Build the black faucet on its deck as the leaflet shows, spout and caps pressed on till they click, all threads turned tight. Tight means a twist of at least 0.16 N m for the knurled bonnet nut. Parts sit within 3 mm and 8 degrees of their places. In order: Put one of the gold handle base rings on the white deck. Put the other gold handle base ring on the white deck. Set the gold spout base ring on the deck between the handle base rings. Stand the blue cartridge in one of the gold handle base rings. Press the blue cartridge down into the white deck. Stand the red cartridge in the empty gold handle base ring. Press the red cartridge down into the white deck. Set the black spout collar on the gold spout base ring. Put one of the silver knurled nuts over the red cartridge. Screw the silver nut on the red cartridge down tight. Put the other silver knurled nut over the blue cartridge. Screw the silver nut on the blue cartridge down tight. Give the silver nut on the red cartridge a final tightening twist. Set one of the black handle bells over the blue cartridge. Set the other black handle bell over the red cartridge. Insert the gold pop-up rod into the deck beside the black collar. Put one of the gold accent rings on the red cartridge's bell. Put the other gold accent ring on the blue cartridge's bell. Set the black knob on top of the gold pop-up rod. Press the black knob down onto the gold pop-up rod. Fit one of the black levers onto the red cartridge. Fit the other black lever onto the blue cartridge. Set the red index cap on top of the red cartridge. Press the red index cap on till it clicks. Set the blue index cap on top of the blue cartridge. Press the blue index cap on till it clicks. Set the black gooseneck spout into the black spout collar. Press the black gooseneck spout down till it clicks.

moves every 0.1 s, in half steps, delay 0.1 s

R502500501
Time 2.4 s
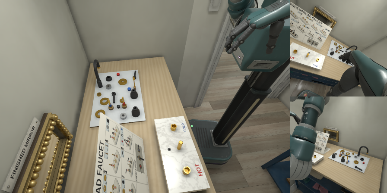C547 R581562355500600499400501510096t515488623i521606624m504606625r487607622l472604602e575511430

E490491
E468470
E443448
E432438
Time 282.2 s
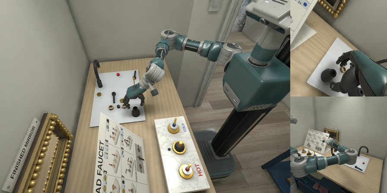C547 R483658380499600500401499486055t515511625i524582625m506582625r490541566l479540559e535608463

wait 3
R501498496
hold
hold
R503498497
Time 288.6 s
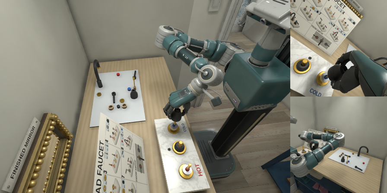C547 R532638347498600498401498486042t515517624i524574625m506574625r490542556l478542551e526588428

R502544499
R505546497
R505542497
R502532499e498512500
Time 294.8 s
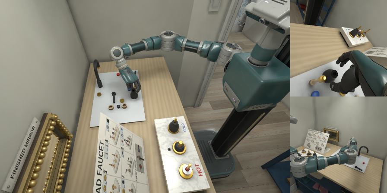C547 R480658415499600499568500427055t515512624i524582625m506582625r490540566l479539559e534609461

hold
R499514496500500500500
R497528493498500500500
R497540495
R500542498
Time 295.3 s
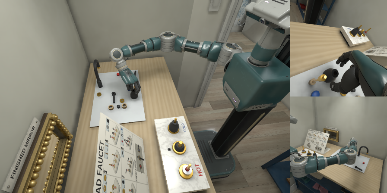C547 R479661414500600499568499427055t515512624i524582625m506582625r490540566l479539559e533610460

R502542499500500500500
R503538497
R502530499
R502522499
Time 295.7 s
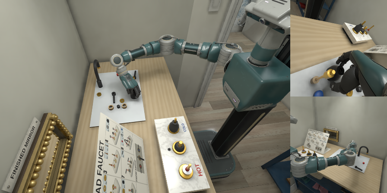C547 R479670414500600498568499427055t515512624i524582625m506582625r490540566l479539559e533615459

hold
R502502499
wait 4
R502496499
hold
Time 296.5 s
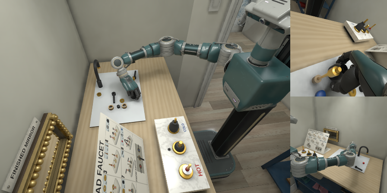C547 R479673414500600499568499427055t515512624i524582625m506582625r490540566l479539559e533616459

hold
hold
Rt500503500i500497500m500497500
Rt500505500i500495500m500495500
Rt500505500i500495500m500495500
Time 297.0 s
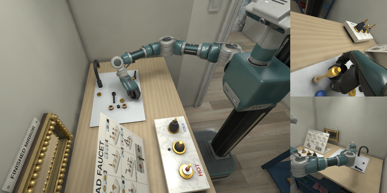C547 R479672414500600499568499427052t515513624i524580625m506580625r490540566l479539559e533616459

Rt500504500i500495500m500495500
Rt500504500i500495500m500495500
Rt500504500i499500500m500495500
Rt500501500i499499500m500499500
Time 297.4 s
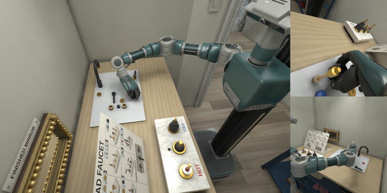C547 R479672414500600499568499427043t515517624i524575625m506574626r490540566l479539559e533616459

Rt500505500i499497500m500498499r500500499l500500499
Rt500509499i500495499m500497498r500500497l500500497
Rl501500497
Rt500509499i500494499m500495499r500500497
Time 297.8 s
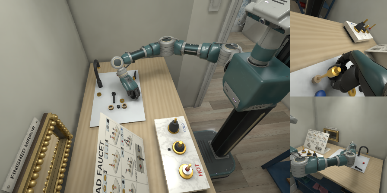C547 R479672414500600499568499427042t515518624i524575625m506574625r490540564l479539557e533616459

Rr500500497l501501498
Rl500500498
R505496497r500500497l500500498
R506484491l500500498
R511466480500504500500r500501497l500501498e498484501
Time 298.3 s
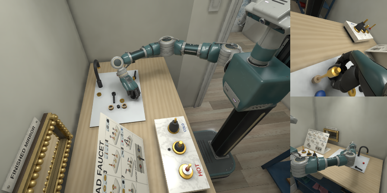C547 R479672414500600499568499427042t515517624i524574625m506573625r490540560l479539555e533616459

R523452454500508500500e501476506
R538448427500510500500e503480507
R546450408500512500500i499496499r500501499l500501499e500480502
R548454400500512500500
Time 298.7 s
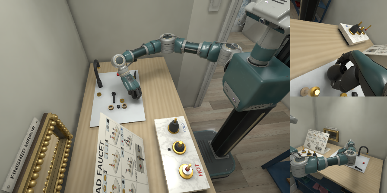C547 R483664406500600499565499424042t515517625i524574625m506573625r490541558l479540553e534612461

R549458398500512500500
R549460396500512500500t501510499r499501499l500501499
R549462396500514500500e488482474
R549462396498514500500
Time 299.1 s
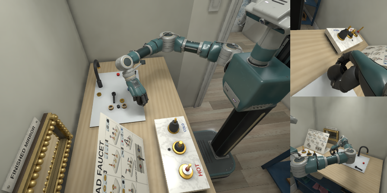C547 R492656385500600499558500419042t515517625i524575625m506573625r490542557l478541552e532609459

R549464396498512500500
R551466397500512500500e483476457
R549462396500512500500e483468451
R550462399500514500500
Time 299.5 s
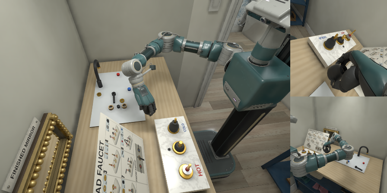C547 R502649364500600499551499414041t515518625i524575625m506573625r490542556l478542551e529604451

R549462396498514500500
R549466396500512502500e485472435
R549464396500512502500e488464429
R551464397500512500500e492462428
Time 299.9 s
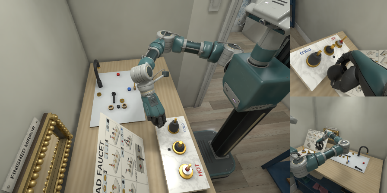C547 R511641343500600499543499410041t515518625i524575625m506573625r490542556l478542551e526598439

R551466397500514500500e496466423
R549466396500514500500e500464420
R549468396500514500500e506464415
R549470396498512501500e510466412
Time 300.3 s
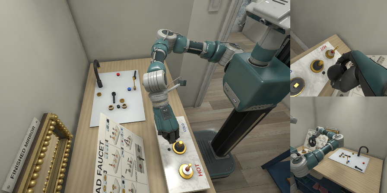C547 R521634322500600499534499406041t515518625i524575625m506573625r490542556l478542551e525590423

R549474398498512501500e515470411
R545482404500512500500e518476414
R536496426500510500500e516486432
R524506450e511496455
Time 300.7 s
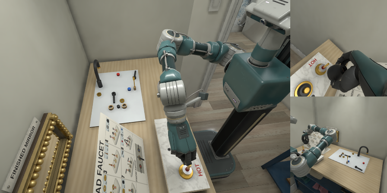C547 R530629301500600499526499403041t515518625i524575625m506573625r490542556l478542551e528583405

R511508478498504501500
hold
hold
hold
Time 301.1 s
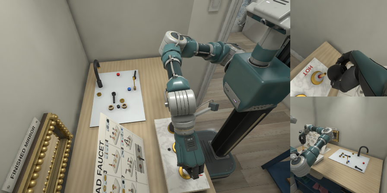C547 R533630294500600499523499403041t515518625i524575625m506573625r490542556l478542551e530582399

Rt499509498i500495500m500496499r500501499
hold
hold
hold
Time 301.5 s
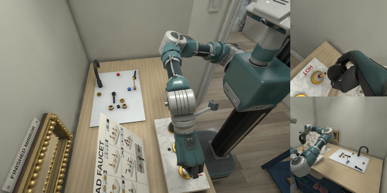C547 R533630294500600498523499403041t515518624i524575625m506573625r490543556l478542551e530582399

hold
R511512505
R519522508500500498500
R522532509
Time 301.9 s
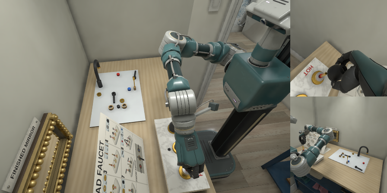C547 R534632295500600498523499403041t514518624i524574626m506573625r490543556l478542551e529582399

R520534509t501510499e490526506
R513534505e489536504
R506532501
R502536500
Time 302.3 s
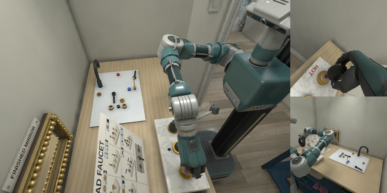C547 R537639296501600499523499403041t514518624i524575626m506573625r490543556l478542551e528587401

R504544501e492538500
R504546501500498500500e490552500
R502542500
R502532500
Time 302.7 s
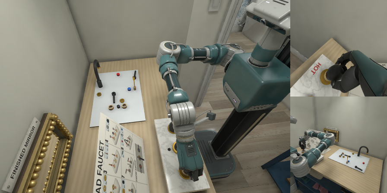C547 R537647296501600499523499403041t515518624i524575626m506573625r490543556l478542551e526594401

R502522500e497528497
R502512499
Rt502509499
R502498500
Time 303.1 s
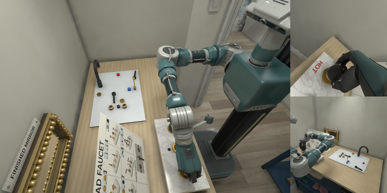C547 R537652296501600499523499403041t515518624i524575626m506574625r490543556l478542551e525600401

hold
hold
hold
R502510500497500503500
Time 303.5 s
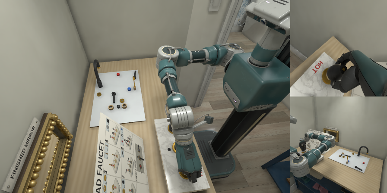C547 R537652296501600499523499403041t516518624i524575626m506573625r490543556l478542551e525600401

R501520502497500505500e497522505
R501528502e496536507
R502528500e498536501
R502526500
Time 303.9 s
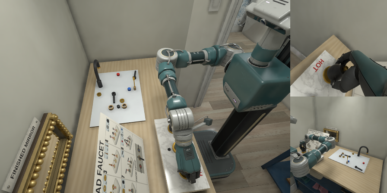C547 R537656297499600497523498403041t516518624i524575626m506574625r490543556l478542551e525603402

R504518501
R504510501
hold
hold
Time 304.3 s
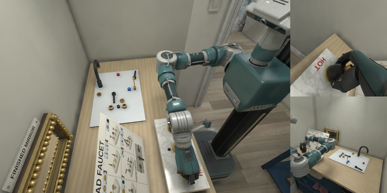C547 R537659297499600497523498403041t516518624i524575626m506574625r490543556l478542551e525607402

Rt500505500i500498500m500498500
Rt500499500i500499500m500499500
Ri500501500m500501500
Rt500498500i500502500m500502500
Rt500498500i500502500m500503500
Rt500497500i500503500m500503500
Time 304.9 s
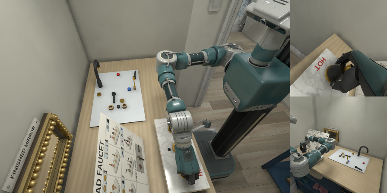C547 R537659297499600498523498403045t515516625i524577626m506576626r490543556l478542551e525607402

Rt500496500i500506500m500506500r500499504l501498502
Ri500504500r500499503l500499503
Rr500498507l501498506
Rr500499504l500500504
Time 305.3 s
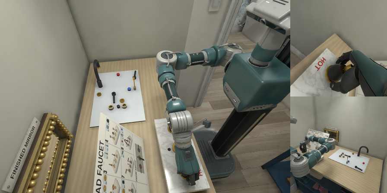C547 R537659297499600497523498403054t515512625i524582626m506581626r490542559l478541553e525607402

R502492500l500500502
R502478500r500500502l500500502
R502464499r500500502
R502456499r500500502
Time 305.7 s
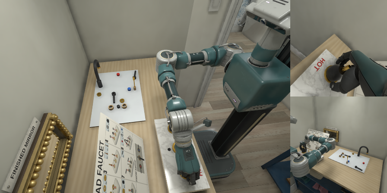C547 R537657297499600497523498403055t515512625i524582626m506582626r490541563l478540557e525606402

R502446500r500500502l501500501
R502430500
R499428504500502502500e503462505
R497436512500504500500l500499501e502462509
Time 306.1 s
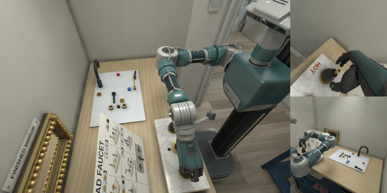C547 R537644297498600497523498403055t515512625i524582626m506582626r490541565l479540559e525601402

R488454534500508500500e498470534
R473470563500514500500
R460482589500518500500
R458490601500522498500
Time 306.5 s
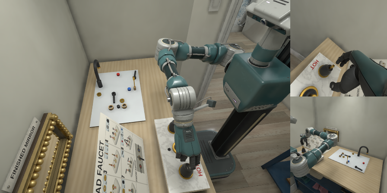C547 R533636305498600497516497401055t515512625i524582626m506582626r490541565l478539559e525594409

R457494605500522498500e503494608
R457498605502522500500e510494605
R457500605502522500500e517498605
R457502605502520499500e521508602
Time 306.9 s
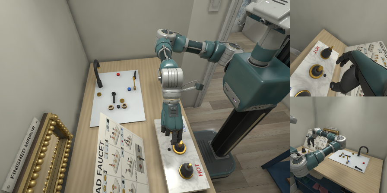C547 R524635327498600497501497400055t515512625i524582626m506582626r490541565l478539559e525593431

R455502604500520498500e528510601
R457502603500522498500
R457502603502522500500
R457502603502522500500
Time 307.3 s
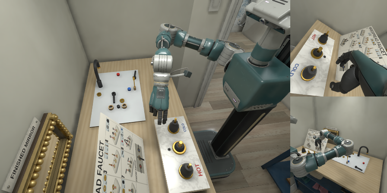C547 R515635349499600497485497401055t515512625i524582626m506582626r490541565l478539559e531595452

R455502603502520500500
R455502603500520498500e548510575
R455502602500522498500
R457502603502522500500
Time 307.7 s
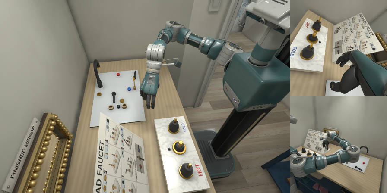C547 R505636371499600498471498404055t515512625i524582626m506582626r490541565l478539559e539598469

R457502605502522500500
R455502604500522500500
R455502603500522498500e549506546
R455504602502520499500
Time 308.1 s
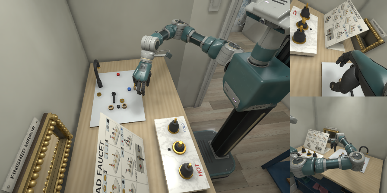C547 R496637393499600498456497410055t515512625i524582626m506582626r490541565l478539559e550601481

R455504603502520500500
R457508603500522500500
R458510601500522500500
R459514597500520500500
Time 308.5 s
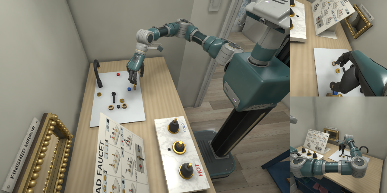C547 R487638415500600498443498418055t515512625i524582626m506582626r490541565l478539559e558602488

R465518580502518500500
R477524554502514500500
R489520528502508500500
hold
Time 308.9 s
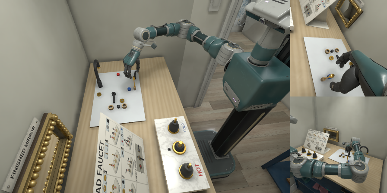C547 R480642430500600498434499425055t515512625i524582626m506582626r490541565l478539559e563605491

hold
R503498497
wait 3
R501498496
hold
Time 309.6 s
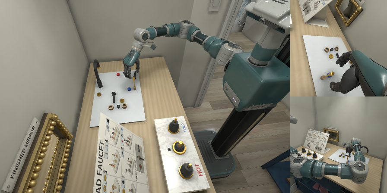C547 R480643431500600499434499425055t515512625i524582626m506582626r490541565l478539559e563605492

hold
R503498497
hold
Rt500503500i499497500m500497500
R502504499t500508500i499491500m500491500
R502512499t500512500i500488500m500487500e502498500
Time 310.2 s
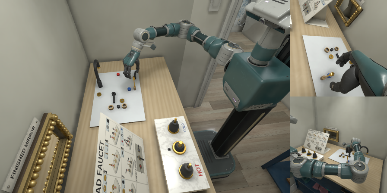C547 R480643430500600499434499425054t515512625i524581626m506581626r490541565l478539559e563605492

R502516499t500511500i500487500m500487500
R502514499t500511500i500493500m500494500
R502514499t500503500i500494500m500495500
R502516499t500504500
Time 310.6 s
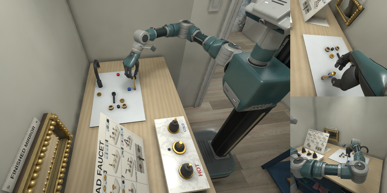C547 R480646430500600499434499425027t515525625i524567626m506567626r490541565l478539559e563605492

R502516499t500504499i500496499m500496499
R502516499t501513496i499493497m500493497r500500498l501501498
R502516499t500501500i500501500m501500500r500500501l501500500
R502514499
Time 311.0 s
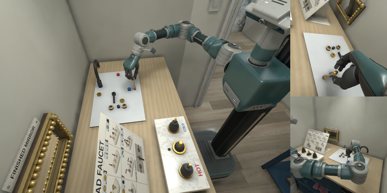C547 R480650430500600499434499425015t516532624i523562625m506562625r490541565l479539559e564606492

R502508499l500500501
Ri500501500m500501500
R502500499
hold
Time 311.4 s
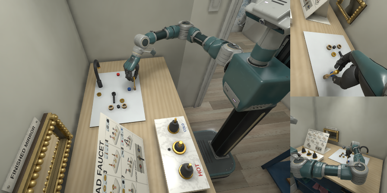C547 R480652430499600499434499425020t515530624i524564626m507564626r490541566l479539560e564607492

Rt500504500i500497500m500497500
Rt500506500i500495500m500495500
Ri500495500m500495500
Rt500505500i500495500m500495500
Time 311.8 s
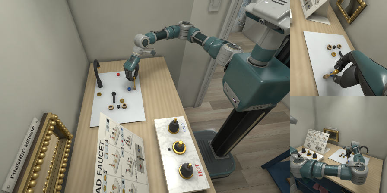C547 R480652430499600499434499425012t515533625i524561625m507561625r490541566l479539560e564607492

Rt500505500i500495500m500495500
Rt500500499i500499500m500495500
Rt500499499m500495500
Rt500504499i499497499m500499500
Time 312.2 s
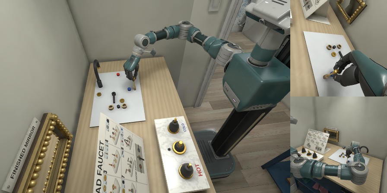C547 R480652430499600499434499425007t515535625i524559626m507555625r490541566l479539560e564607492

Rt501509499i499494499m499499499r500500498l500500499
Rr500500497l500500497
Rt501508498i499494498
Rt501506498r500500497l501500497
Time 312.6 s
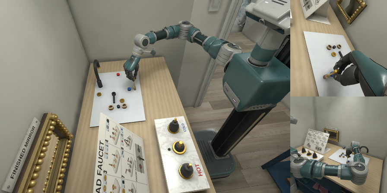C547 R480652430499600499434499425004t514537625i524559627m506553625r490541564l478539558e564607492

Rr500500497
Rt502506498l501501498
Rr500501497l500501498
R502496499
R502484499
